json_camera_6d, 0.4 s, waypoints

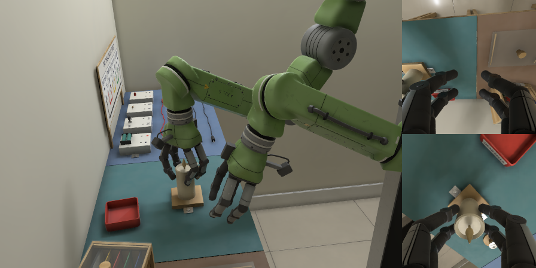R -41 101 912, 5 90 44, -79 -23 56, 31, tips 18 -23 147, 18 24 146, -18 25 147, -18 -24 147. L 43 145 734, -37 84 40, 1 44 -90, 38, tips 18 28 147, 18 -27 146, -18 -27 146, -18 27 146. Base. Camera 569, -5 -89 -44
{"right": {"position": [-0.041, 0.101, 0.912], "rotation": [-0.607, 0.378, -0.700, -0.793, -0.233, 0.562], "gripper": 0.031, "thumb": [0.018, -0.023, 0.147], "index": [0.018, 0.024, 0.146], "middle": [-0.018, 0.025, 0.147], "ring": [-0.018, -0.024, 0.147]}, "left": {"position": [0.043, 0.145, 0.734], "rotation": [0.927, 0.333, 0.172, 0.009, 0.438, -0.899], "gripper": 0.038, "thumb": [0.018, 0.028, 0.147], "index": [0.018, -0.027, 0.146], "middle": [-0.018, -0.027, 0.146], "ring": [-0.018, 0.027, 0.146]}, "base": [0.000, 0.000, 0.000]}

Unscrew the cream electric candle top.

{"right": {"position": [-0.041, 0.101, 0.912], "rotation": [-0.613, 0.377, -0.695, -0.788, -0.235, 0.568], "gripper": 0.008, "thumb": [0.018, 0.001, 0.136], "index": [0.018, -0.010, 0.131], "middle": [-0.018, -0.011, 0.130], "ring": [-0.018, 0.010, 0.131]}, "left": {"position": [0.043, 0.145, 0.734], "rotation": [0.927, 0.333, 0.172, 0.009, 0.438, -0.899], "gripper": 0.038, "thumb": [0.018, 0.027, 0.147], "index": [0.018, -0.027, 0.147], "middle": [-0.018, -0.027, 0.147], "ring": [-0.018, 0.027, 0.147]}, "base": [0.000, 0.000, 0.000]}
